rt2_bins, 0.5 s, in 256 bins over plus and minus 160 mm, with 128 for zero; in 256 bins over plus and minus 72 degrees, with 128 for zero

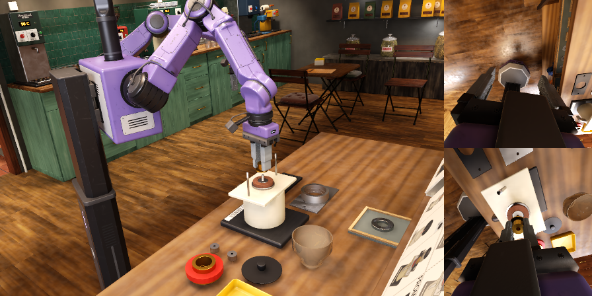R 261 -541 196, 0 0 -100, 12 -99 0, 23. L 586 35 254, 0 0 -100, 0 -100 0, 94. Base. Camera -288 -1295 633, 46 81 -38, 85 -52 -8

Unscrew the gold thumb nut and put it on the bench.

0 81 128 159 128 128 97 254 128 128 128 128 128 128 0 128 128 128
